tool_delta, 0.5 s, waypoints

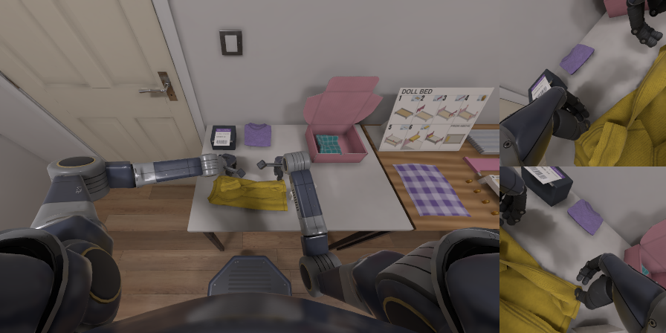R 125 646 383, 0 99 -14, -1 14 99, 13, tips 15 34 123, 23 62 125, 6 62 124, -10 40 64, -21 39 58. L -84 669 415, 0 100 -1, -31 -1 -95, 3, tips 15 -38 124, 21 -56 125, 4 -56 125, -13 -57 122, -28 -59 109. Base. Head 0 56. Camera 1486, 0 83 56, 100 0 0

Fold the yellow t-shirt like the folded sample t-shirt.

R501500503501500502506t500496501i500502500m500501501r500500502l500500501 L501502506500500500501t500500501i500499500m500499500r500500500l500500500 B500500500
